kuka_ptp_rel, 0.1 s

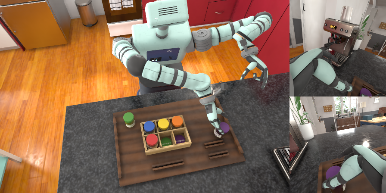R joints 133 19 -98 77 -141 67 -42, 622 194 116, 40 68 -62, 86 -50 0, 48, tips 12 -2 105, 13 80 105, 5 37 62. L joints 107 112 -57 133 -133 82 -70, 509 311 243, 70 -47 -55, -56 -83 0, 48, tips 12 2 105, 13 -80 105, 5 -37 62. Torso joints 143. Base. Camera 928 -144 856, -56 1 -83, 10 99 -5

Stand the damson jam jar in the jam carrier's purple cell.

R: PTP_REL {A1 -0.77, A2 -0.24, A3 -0.38, A4 0.25, A5 -0.96, A6 -0.40, A7 0.92}
R: GRIP(41.4)
R: SET_thumb({thumb_x 0.0, thumb_y 5.0, thumb_z 0.0})
R: SET_index({index_x 0.0, index_y -5.6, index_z 0.0})
L: GRIP(47.9)
